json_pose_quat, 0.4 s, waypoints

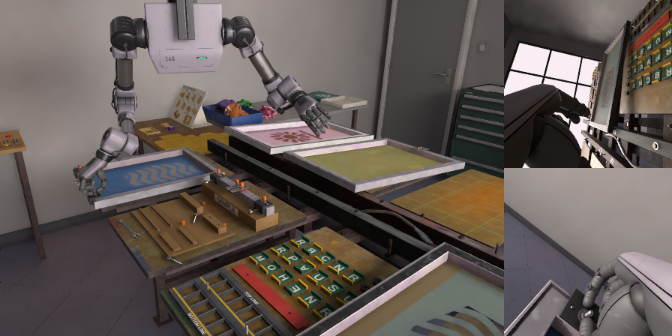R 206 -390 35, 0 1 -100, 36 -93 -1, 4, tips 15 33 108, 22 60 110, 5 43 74, -11 40 66, -27 38 59. L 427 413 282, 42 53 -74, -90 36 -26, 96, tips 15 12 123, 26 -105 124, 5 -106 125, -16 -106 122, -40 -102 103. Base. Camera 1662 -145 668, -90 23 -36, 25 97 0
{"right": {"position": [0.206, -0.390, 0.035], "rotation": [0.003, -0.983, -0.183, -0.002], "gripper": 0.004, "thumb": [0.015, 0.033, 0.108], "index": [0.022, 0.060, 0.110], "middle": [0.005, 0.043, 0.074], "ring": [-0.011, 0.040, 0.066], "little": [-0.027, 0.038, 0.059]}, "left": {"position": [0.427, 0.413, 0.282], "rotation": [0.351, -0.558, 0.746, 0.091], "gripper": 0.096, "thumb": [0.015, 0.012, 0.123], "index": [0.026, -0.105, 0.124], "middle": [0.005, -0.106, 0.125], "ring": [-0.016, -0.106, 0.122], "little": [-0.040, -0.102, 0.103]}, "base": [0.000, 0.000, 0.000]}

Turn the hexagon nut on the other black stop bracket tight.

{"right": {"position": [0.206, -0.391, 0.036], "rotation": [0.003, -0.985, -0.172, -0.002], "gripper": 0.001, "thumb": [0.015, 0.036, 0.108], "index": [0.021, 0.056, 0.110], "little": [-0.027, 0.038, 0.060]}}
